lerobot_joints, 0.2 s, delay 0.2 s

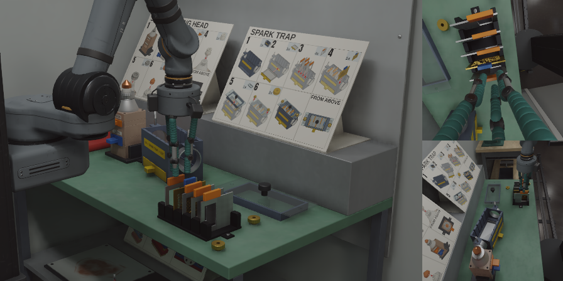R joints 74 -81 17 133 -9 34 -121, 362 -121 125, -1 0 -100, -87 -49 1, 25. Torso joints 846. Camera -563 -1228 625, 65 70 -29, 73 -68 1
{"j1.pos": 74.5, "j2.pos": -81.1, "j3.pos": 17.3, "j4.pos": 133.4, "j5.pos": -8.7, "j6.pos": 34.3, "j7.pos": -121.4, "grip.pos": 20, "t1.pos": 845.8}

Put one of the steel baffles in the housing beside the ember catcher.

{"j1.pos": 74.9, "j2.pos": -82.0, "j3.pos": 23.0, "j4.pos": 135.0, "j5.pos": -7.1, "j6.pos": 26.1, "j7.pos": -118.1, "grip.pos": 20, "t1.pos": 845.9}
